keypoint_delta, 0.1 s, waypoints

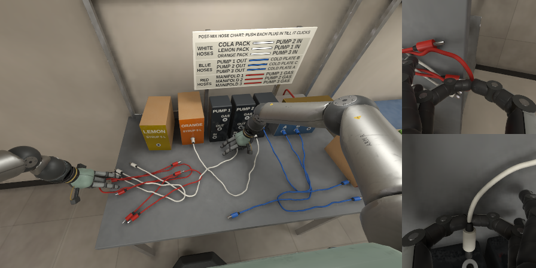R 195 729 539, -22 97 9, -96 -20 -20, 1, tips 0 -10 128, 23 77 145, 0 9 130, -23 77 146. L -445 690 313, 17 97 20, -97 20 -12, 0, tips 0 11 131, 23 -78 145, 0 -3 133, -23 -78 145. Base. Camera 741, 0 75 67, 100 0 0

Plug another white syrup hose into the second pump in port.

R500499501496499499505501501t500515490i500501500m500476482r500500500 L500500499499500501499500502t500477480i500500500m500532467r500499500 B500499500
